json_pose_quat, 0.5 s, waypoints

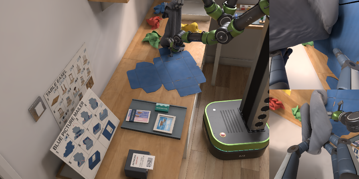R 485 -330 404, 40 -9 -91, -28 93 -21, 4, tips 0 -2 144, 12 22 146, -12 16 149. L 533 -299 74, 28 -80 -53, 1 56 -83, 114, tips 0 63 146, 12 -69 147, -12 -68 146. Base. Camera 736 1313 1221, 4 -72 -70, -99 3 -10
{"right": {"position": [0.485, -0.330, 0.404], "rotation": [0.193, -0.163, 0.965, -0.078], "gripper": 0.004, "thumb": [0.000, -0.002, 0.144], "index": [0.012, 0.022, 0.146], "middle": [-0.012, 0.016, 0.149]}, "left": {"position": [0.533, -0.299, 0.074], "rotation": [0.128, -0.063, 0.873, -0.467], "gripper": 0.114, "thumb": [0.000, 0.063, 0.146], "index": [0.012, -0.069, 0.147], "middle": [-0.012, -0.068, 0.146]}, "base": [0.000, 0.000, 0.000]}

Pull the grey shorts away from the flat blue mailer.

{"right": {"position": [0.487, -0.332, 0.404], "rotation": [0.192, -0.163, 0.965, -0.076], "gripper": 0.000, "thumb": [0.000, 0.014, 0.135], "index": [0.012, 0.012, 0.143], "middle": [-0.012, -0.008, 0.139]}, "left": {"position": [0.535, -0.300, 0.073], "gripper": 0.126, "thumb": [0.000, 0.099, 0.129], "index": [0.012, -0.067, 0.147]}}
